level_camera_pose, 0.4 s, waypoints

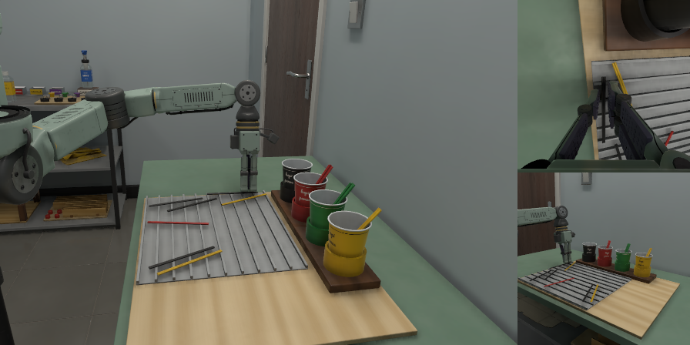R -13 410 1015, 4 98 -20, 17 -21 -96, 13. Base. Camera 455, 1 35 94, 100 -4 0
R497603504504598480517479404013 B500500500

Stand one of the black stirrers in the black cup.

R497605504
